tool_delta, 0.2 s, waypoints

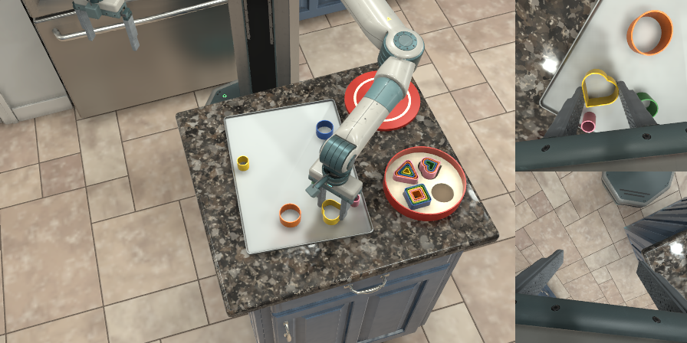R -479 1246 1242, 0 100 0, 94 0 -33, 128. L 116 1450 795, -1 100 0, -80 -1 60, 57. Base. Camera 1481, -5 84 53, 100 6 0

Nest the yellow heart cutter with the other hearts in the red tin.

R500500500500500500500 L500500495500500500495
